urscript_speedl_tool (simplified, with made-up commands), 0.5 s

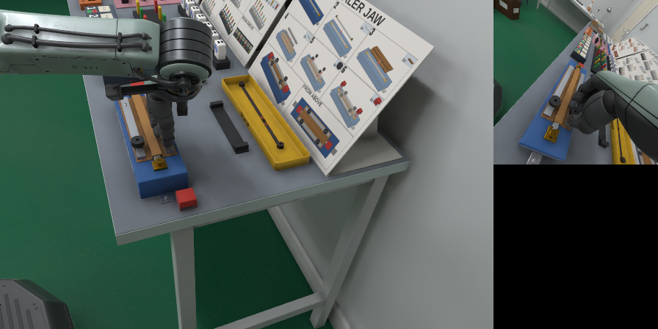R -120 487 599, -1 100 0, -30 0 95, 14, tips 19 40 148, 31 73 149, 7 75 149, -13 51 67. Base. Camera 1361, 5 68 73, 100 -7 0

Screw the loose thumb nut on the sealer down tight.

speedl(in_tool([0.002, 0.002, 0.000, 0.01, -0.01, 1.56]), a=5)
rq_move(255)
set_thumb([0.003, 0.009, -0.004])
set_index([-0.001, -0.004, -0.001])
set_middle([0.001, -0.004, -0.002])
set_ring([0.000, 0.000, 0.000])
set_base([0.000, 0.000, 0.002])
